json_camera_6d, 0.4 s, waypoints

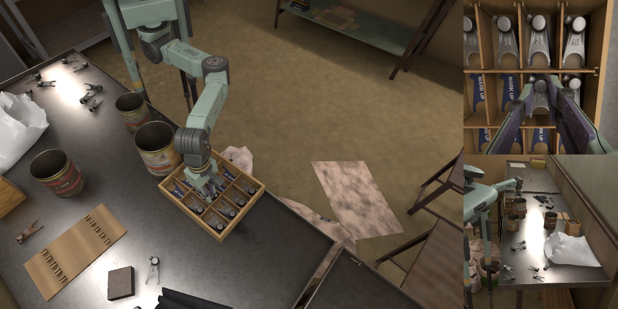R -74 123 871, 12 64 76, -65 63 -43, 21. Base. Camera 840, -1 -57 -82
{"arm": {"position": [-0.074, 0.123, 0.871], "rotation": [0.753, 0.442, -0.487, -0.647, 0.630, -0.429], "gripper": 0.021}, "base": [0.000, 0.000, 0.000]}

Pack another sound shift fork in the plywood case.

{"arm": {"position": [-0.074, 0.131, 0.883], "rotation": [0.753, 0.443, -0.487, -0.648, 0.629, -0.429], "gripper": 0.016}, "base": [0.000, 0.000, -0.001]}
